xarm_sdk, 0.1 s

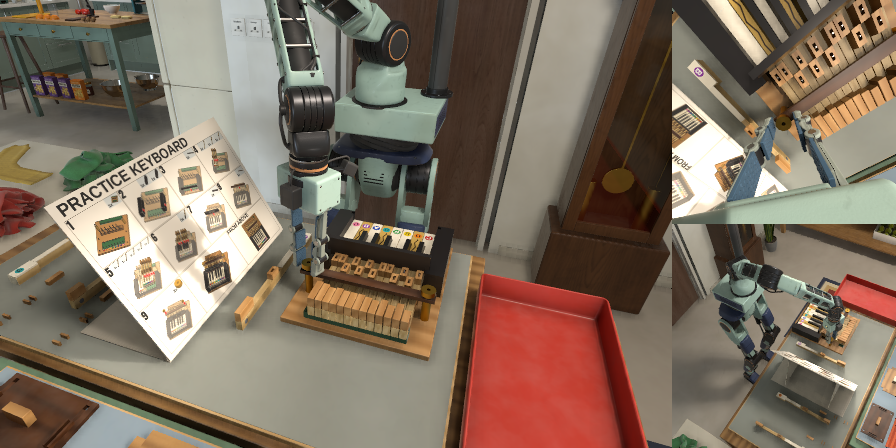R 574 24 101, 3 -2 -100, 36 93 -1, 34. Base. Camera 1150 294 579, -79 -30 -54, -35 94 0
arm.set_servo_cartesian([574.3, 24.3, 100.6, -179.4, 2.2, 158.8])
arm.set_gripper_position(208)
base.move(0.0, 0.0, 0.0)

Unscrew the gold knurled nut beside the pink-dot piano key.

arm.set_servo_cartesian([574.3, 24.3, 100.5, -179.4, 2.2, 151.8])
base.move(0.0, -0.1, 0.0)
